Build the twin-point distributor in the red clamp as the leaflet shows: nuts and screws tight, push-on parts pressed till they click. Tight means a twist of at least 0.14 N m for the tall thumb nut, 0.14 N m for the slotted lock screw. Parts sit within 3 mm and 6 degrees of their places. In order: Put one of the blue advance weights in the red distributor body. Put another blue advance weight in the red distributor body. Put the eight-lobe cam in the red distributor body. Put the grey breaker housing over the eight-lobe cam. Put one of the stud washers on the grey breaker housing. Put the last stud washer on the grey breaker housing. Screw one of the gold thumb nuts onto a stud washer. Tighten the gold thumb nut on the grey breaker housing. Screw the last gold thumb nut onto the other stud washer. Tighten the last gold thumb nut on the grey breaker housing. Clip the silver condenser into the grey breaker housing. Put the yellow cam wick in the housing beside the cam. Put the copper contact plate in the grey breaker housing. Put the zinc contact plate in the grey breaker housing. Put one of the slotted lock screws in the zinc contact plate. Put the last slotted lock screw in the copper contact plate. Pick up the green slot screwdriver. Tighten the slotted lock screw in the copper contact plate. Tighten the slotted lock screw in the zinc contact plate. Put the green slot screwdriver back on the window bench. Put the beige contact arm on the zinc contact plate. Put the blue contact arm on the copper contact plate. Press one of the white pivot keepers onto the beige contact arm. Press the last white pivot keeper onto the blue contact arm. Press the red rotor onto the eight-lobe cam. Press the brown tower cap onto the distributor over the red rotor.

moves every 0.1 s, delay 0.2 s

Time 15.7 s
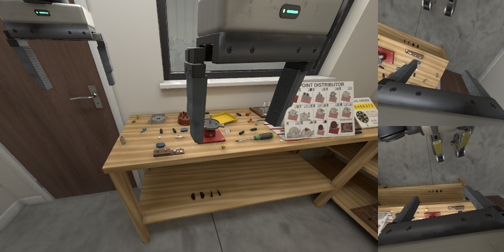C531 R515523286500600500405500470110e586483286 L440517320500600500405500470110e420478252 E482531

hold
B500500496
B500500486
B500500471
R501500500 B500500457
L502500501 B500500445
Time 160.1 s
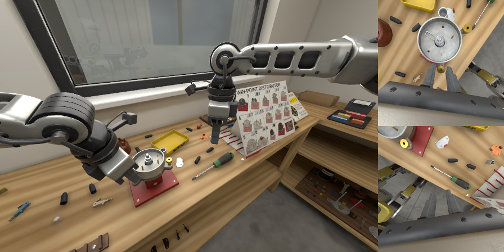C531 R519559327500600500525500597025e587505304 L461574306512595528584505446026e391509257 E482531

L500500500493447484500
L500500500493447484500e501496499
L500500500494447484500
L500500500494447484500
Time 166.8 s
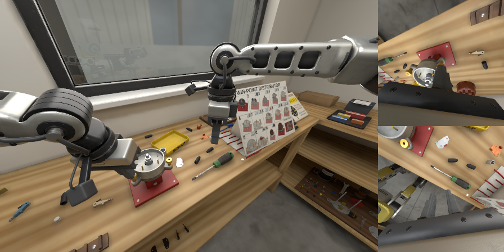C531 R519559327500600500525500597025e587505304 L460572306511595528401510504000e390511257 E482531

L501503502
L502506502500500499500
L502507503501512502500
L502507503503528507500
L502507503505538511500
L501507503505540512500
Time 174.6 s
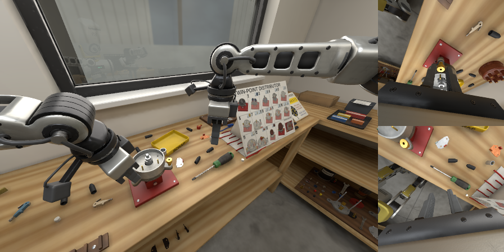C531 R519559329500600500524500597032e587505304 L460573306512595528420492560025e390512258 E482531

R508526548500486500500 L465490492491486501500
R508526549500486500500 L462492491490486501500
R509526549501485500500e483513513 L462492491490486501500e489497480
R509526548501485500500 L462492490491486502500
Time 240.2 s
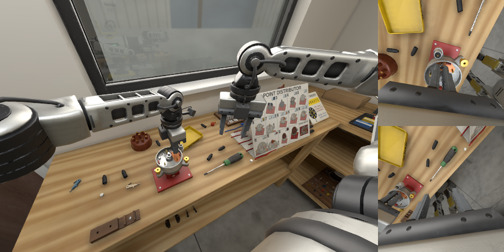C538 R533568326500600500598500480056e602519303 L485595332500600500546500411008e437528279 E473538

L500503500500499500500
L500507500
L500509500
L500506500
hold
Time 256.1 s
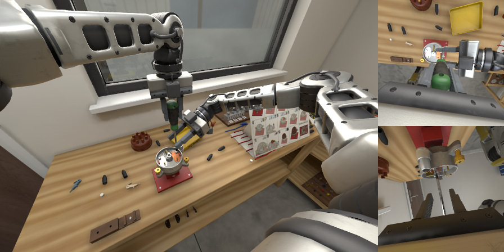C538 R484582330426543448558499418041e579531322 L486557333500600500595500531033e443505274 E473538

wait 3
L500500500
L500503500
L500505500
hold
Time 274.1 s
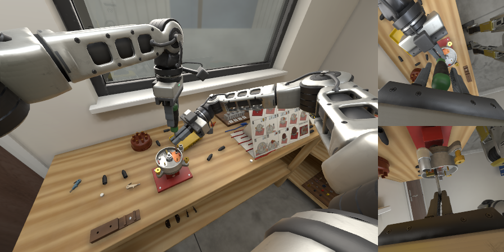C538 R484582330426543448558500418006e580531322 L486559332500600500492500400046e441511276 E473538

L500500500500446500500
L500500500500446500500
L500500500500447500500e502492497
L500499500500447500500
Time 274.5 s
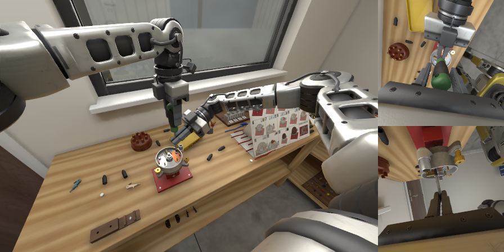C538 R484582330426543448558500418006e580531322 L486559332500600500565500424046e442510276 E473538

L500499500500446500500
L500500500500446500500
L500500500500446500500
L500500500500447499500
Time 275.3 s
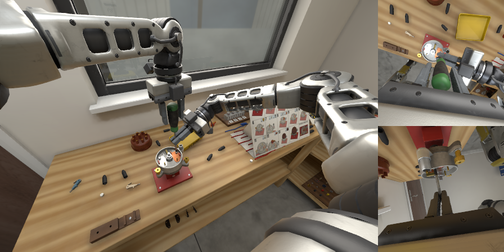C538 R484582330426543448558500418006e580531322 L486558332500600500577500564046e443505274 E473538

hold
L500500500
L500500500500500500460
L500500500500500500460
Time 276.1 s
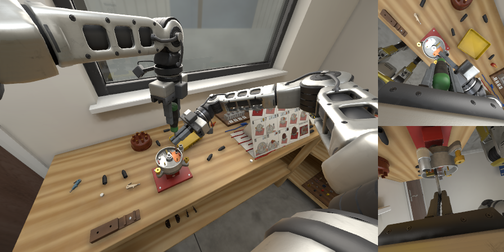C538 R484582330426543448558500418006e580531322 L487558332500600500547500588029e444504274 E473538

L500501500500548500500
L500502500500553500500
L500502500500554500500
L500502500500554500500
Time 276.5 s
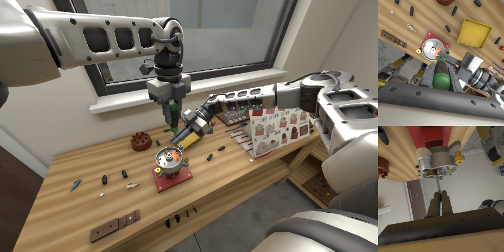C538 R484582330426543448558500418006e580531322 L487558332500600500577500563029e443505274 E473538

L500502500500554500500
L500502500500554500500
L500502500500554500500
L500502500500554500500
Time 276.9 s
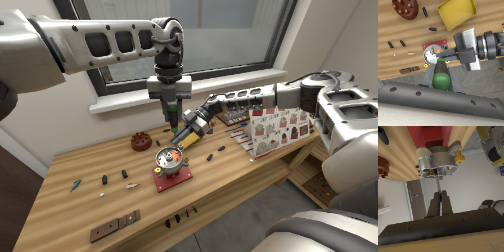C538 R484582330426543448558500418006e580531322 L487558332500600500600500490029e443508275 E473538

L500502500500554500500
L500502500500554499500
L500502500500554499500
L500502500500554500500
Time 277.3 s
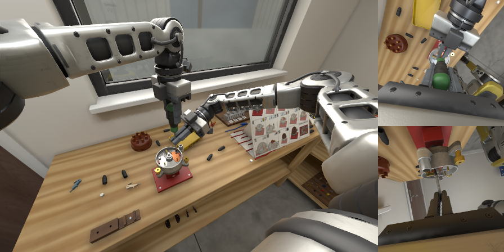C538 R484582330426543448558500418006e580531322 L487558332500600500564500423029e442510276 E473538

L501502500500554500500
L500502500500554500500
L500502500500555499500
L500502500500555499500
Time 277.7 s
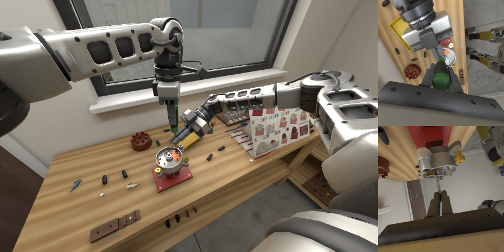C538 R484582331426543448558500418006e580531322 L486558332500600500491500400029e442512276 E473538

L501502500500554500500
L501502500500554500500
L501502500500554500500
L500502500500554499500
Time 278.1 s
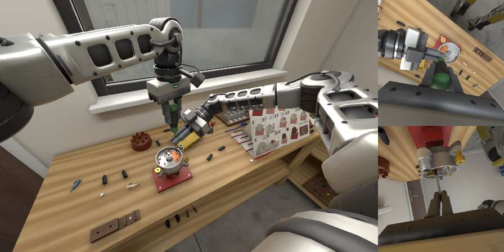C538 R484582331426543448557500418006e580531322 L486558332500600500423500437029e441513277 E473538

L500502500500554499500
L501502500500554500500
L501502500500543500500
L501502500500522500500
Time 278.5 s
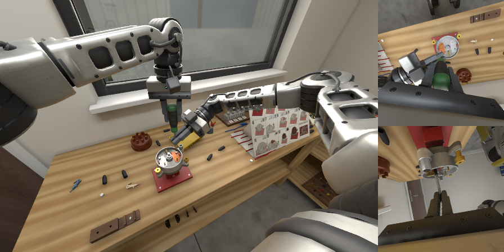C538 R484582331426543448557500418006e580531322 L486558332500600500400500510029e441515277 E473538

hold
hold
L500502500500500499517
hold
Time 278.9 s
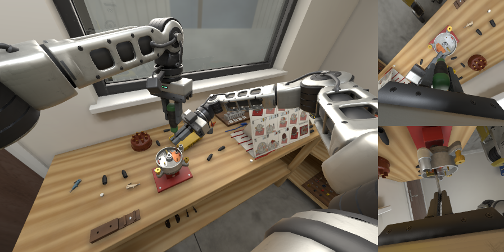C538 R484582331426543448557500418006e580531322 L486558332500600500412500547029e441515277 E473538

L500501500
hold
L500500500500496500500
L500500500500478500500
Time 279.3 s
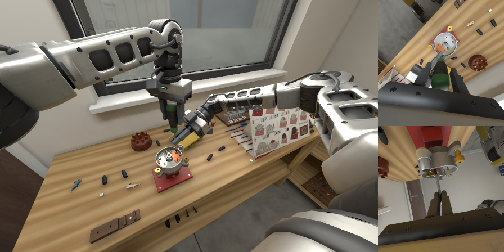C538 R484582330426543448558500418006e580531322 L486559332501600500412500547046e441515277 E473538

L500500500499458500500
L500499500499448500500e503493499
L500499500500447500500
L500500500500447500500
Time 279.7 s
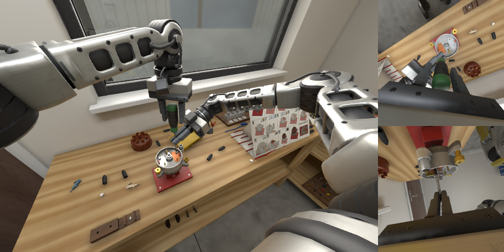C538 R484582330426543448558500418006e580531322 L486559332501600500402501518046e441515277 E473538

L500500500500446500500
L500500500500446500500
L500500500500446500500
L500500500500446500500
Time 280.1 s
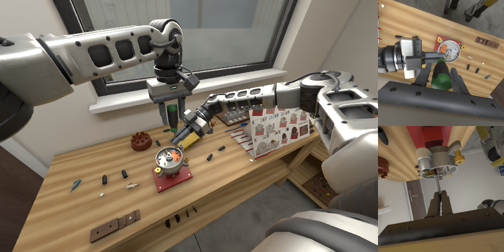C538 R484582330426543448558500418006e580531322 L487559332500600500418500443046e441513277 E473538

L500499500500446500500
L500499500500447500500
L500500500500447500500
L500500500500446499500
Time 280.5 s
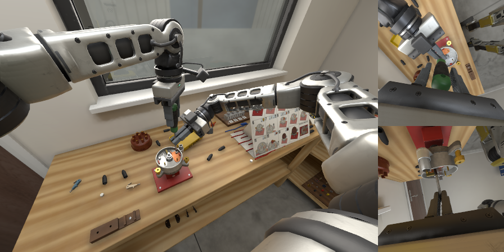C538 R484582330426543448558500418006e580531322 L487559332500600500482500402046e441511276 E473538

L500500500500446499500
L500500500499446500500
L500500500499446500500
L500499500500447500500
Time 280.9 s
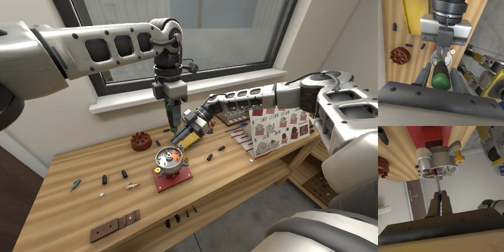C538 R484582330426543448558500418006e580531322 L486559332501600500557500418046e441510276 E473538

L499499500500447500500
L500500500500446500500
L500500500500446500500e503492498
L500500500500446500500
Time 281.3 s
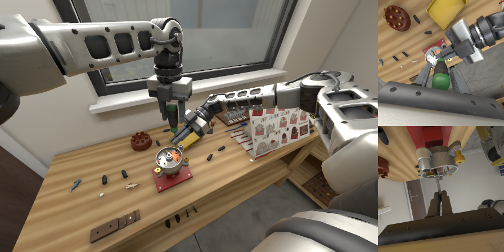C538 R484582330426543448558500418006e580531322 L486558332500600500598500482046e442508275 E473538

L500499500500446500500
L500500499499447500500
L501500500499450500500
L500500500500468500500
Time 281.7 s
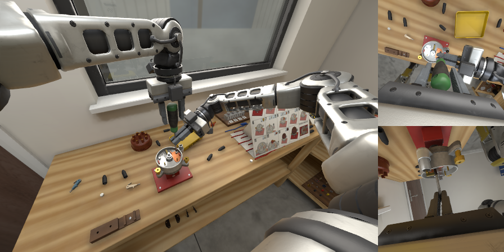C538 R484582330426543448558500418006e580531322 L486558332500600500582500557046e443505274 E473538

hold
L500500500500498500500
L500500500500500500460
L500500500500500500460
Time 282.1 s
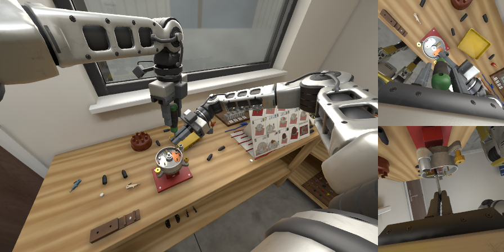C538 R484582330426543448558500418006e580531322 L486558332500600500547500588046e444504274 E473538

L500500500500500500463
L500500500
L500500500500504500500
L500501500500522500500
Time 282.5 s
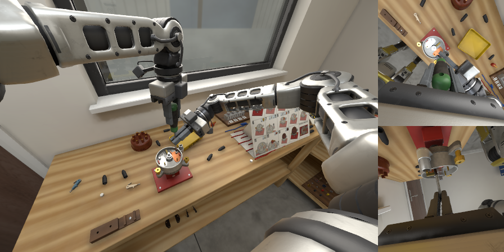C538 R484582330426543448558500418006e580531322 L487558332500600500546500589033e444504274 E473538

L500501500500542500500
L500502500500552500500
L500502500500554500500
L500502500500554500500
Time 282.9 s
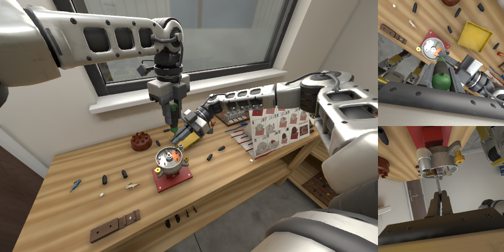C538 R484582331426543448558500418006e580531322 L487558332500600500571500571033e443505274 E473538

L500502500500554500500
L500502500500554500500
L500502500500554500500
L500502500500554499500
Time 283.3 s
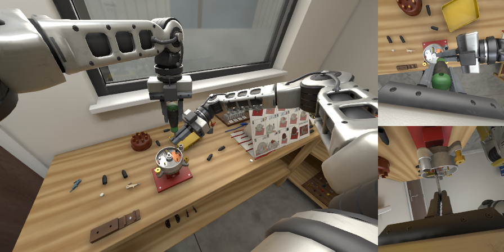C538 R484582331426543448558500418006e580531322 L487558332500600500600500500033e443508275 E473538

L500502500500554499500
L500502500501554499500
L500502500501555500500
L500502501500555500500
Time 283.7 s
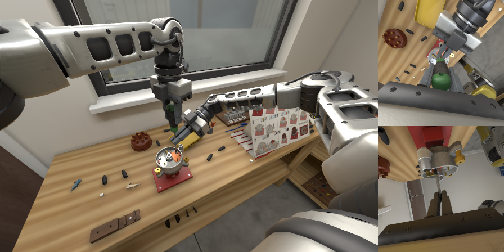C538 R484582331426543448557500418006e580531322 L486558332500600500571500430033e442510276 E473538

L501502501500554500500
L501502500500554499500
L500502500500554499500
L500502500500554499500
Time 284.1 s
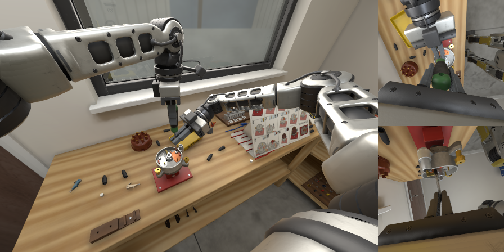C538 R484582331426543448557500418006e580531322 L486558332500600500500500400033e442512276 E473538

L501502500500554499500
L501502500500555499500
L501502500500555500500
L501502500500554500500
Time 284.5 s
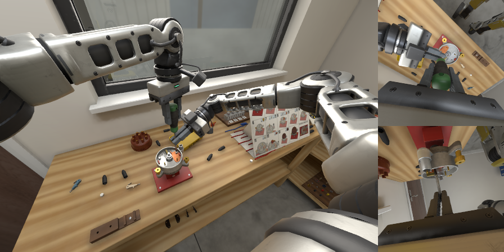C538 R484582331426543448557500418006e580531322 L486559332500600500430500429033e441513277 E473538

L501502499500554499500
L500502499500554499500
L500502500500551500500
L501502500499533500500
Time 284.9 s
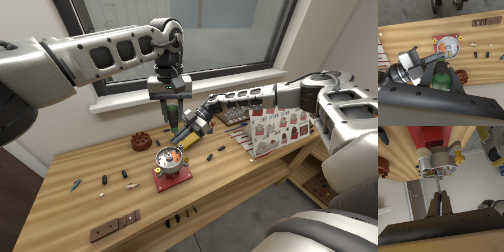C538 R484582330426543448558500418006e580531322 L486559332500600500400500500033e441514277 E473538

hold
hold
hold
L500502499500500500513
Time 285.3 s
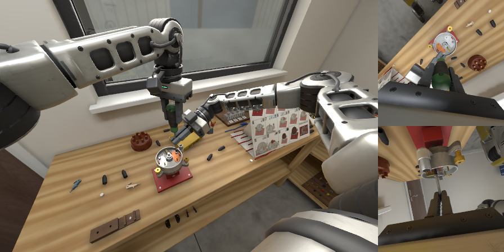C538 R484582331426543448558500418006e580531322 L486559332500600500411500546033e441515277 E473538

hold
hold
hold
L500500500499488499500
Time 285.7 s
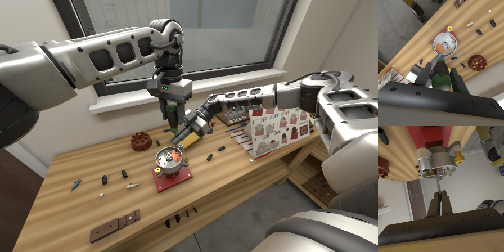C538 R484582330426543448558500418006e580531322 L486559332500600500411500546046e441515277 E473538

L501500500500468499500
L500500500500452500500
L500499500500447500500e500493498
L500499500500446500500
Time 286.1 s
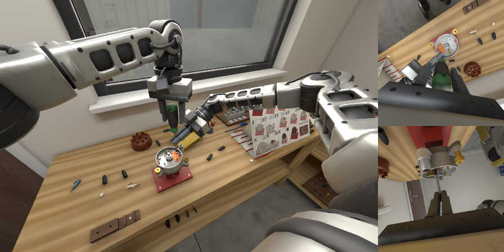C538 R484582330426543448558500418006e580531322 L487559332501600500402500518046e441515277 E473538

L500500500499446500500
L500500500499446500500
L500500500500447500500
L500499500500447500500
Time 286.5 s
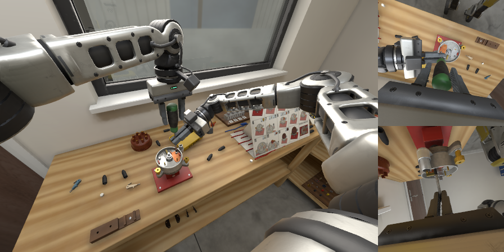C538 R484582330426543448558500418006e580531322 L487559332500600500418500443046e441513277 E473538

L499500500500446500500
L500500500500446500500
L500500500500446500500
L500499500500446500500
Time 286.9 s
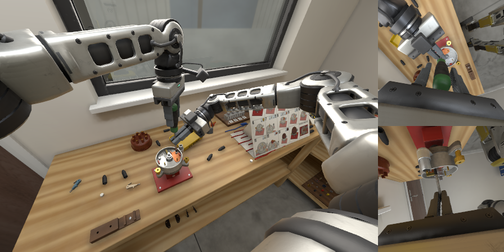C538 R484582330426543448558500418006e580531322 L487559332500600500482500402046e441512276 E473538

L500499500500446500500
L500500500500447500500
L500500499500447500500
L500500499500446500500
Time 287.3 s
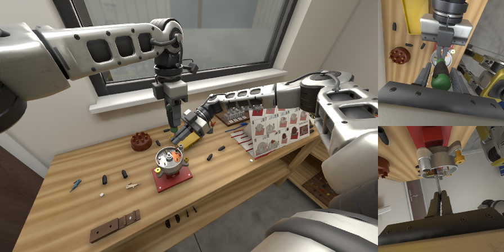C538 R484582330426543448558500418006e580531322 L487559332500600500557500418046e442510276 E473538

L500499500500446500500
L500500500500446500500
L500500500500446500500e503491497
L500500500500447500500
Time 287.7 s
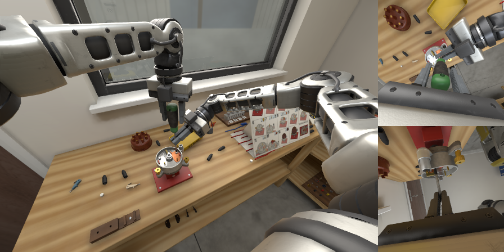C538 R484582330426543448558500418006e580531322 L487559332500600500598500482046e442509276 E473538

L500499500500447500500
L500499500500446500500
L500500500500446500500
L500500500500458500500
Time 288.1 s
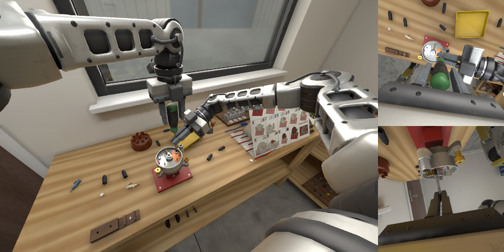C538 R484582330426543448558500418006e580531322 L486559332500600500582500557046e443506274 E473538

L500500500500479499500
hold
hold
L500500499500500500460
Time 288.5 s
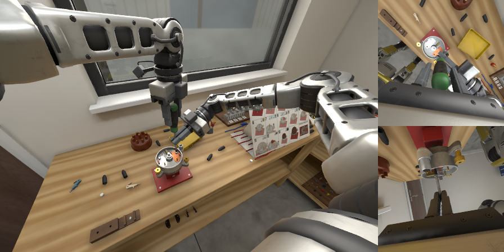C538 R484582330426543448558500418006e580531322 L486559332501600500546499589046e444504274 E473538

L500500500500500500460
L500499500500500500460
L500500500500500500490
L500500500500512500490
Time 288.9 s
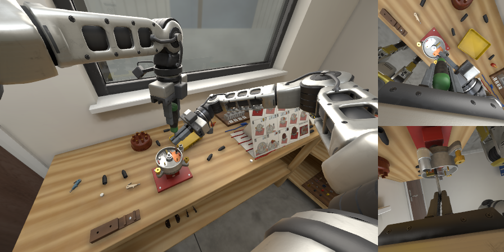C538 R484582331426543448558500418006e580531322 L486559332501600500546500589029e443504274 E473538

L500501500500532500490
L500501500500546500500
L500501500500551500500
L500502500500552500500
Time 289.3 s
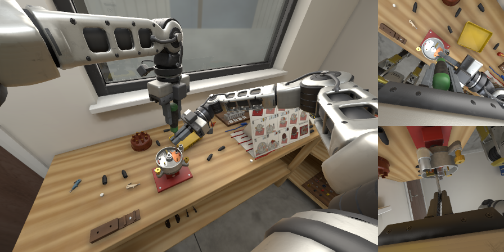C538 R484582330426543448557500418006e580531322 L487559332500600500570500572029e443505274 E473538

L500502500500553500500
L500502500500553500500
L500502500500552500500
L500501500500552500500
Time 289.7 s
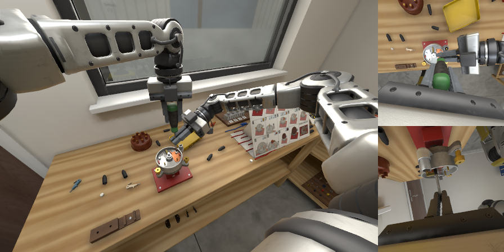C538 R484582331426543448558500418006e580531322 L487559332500600500600500504029e443507275 E473538

L500501500500552500500
L500501500500552499500
L500501500500552499500
L500501500501553499500
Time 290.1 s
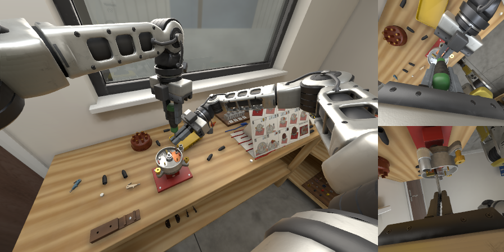C538 R484582330426543448558500418006e580531322 L487559332500600500575500434029e442509276 E473538

L500501500501553499500
L501501500500552500500
L501501501500552500500
L501501500500542500500
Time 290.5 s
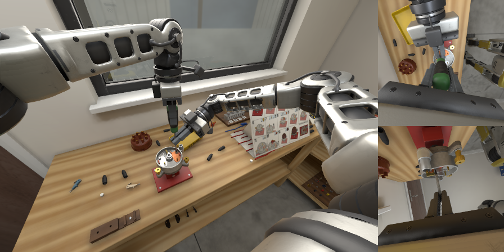C538 R484582331426543448558500418006e580531322 L486559332500600500509500400029e441511276 E473538

L501501500500522499500
hold
hold
hold
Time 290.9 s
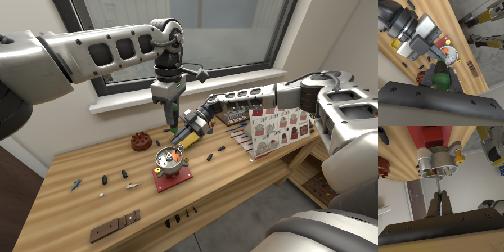C538 R484582331426543448558500418006e580531322 L486559332500600500464500407029e441512277 E473538

R500499500500500500530
hold
R500500500
hold
R500501501500502500500 L501501500500499499500
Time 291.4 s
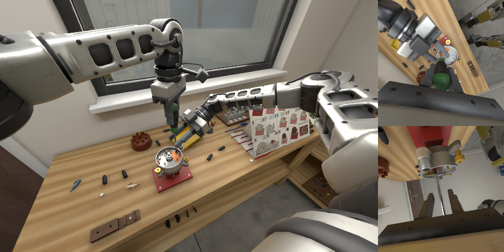C538 R484581330426543448558500418036e580530322 L486559332500600500464500407029e442512277 E473538

R499500502500506500500 L501501500500495499500
R499500501500507500500 L500496500500494499500
R498500499 L498486499
R489500495 L487482496
